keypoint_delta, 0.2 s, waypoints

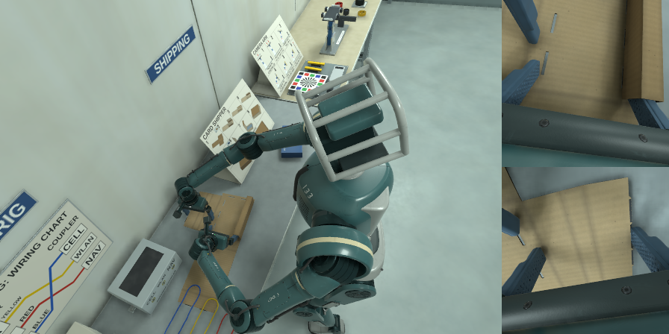R -367 1152 691, 4 100 -1, -95 4 30, 110. L -257 1151 603, 23 70 67, 94 0 -33, 110. Base. Camera 1168, -10 77 63, 99 12 0

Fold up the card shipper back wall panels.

R505497499505500498496500501 L500511499497504497496504495 B500500500
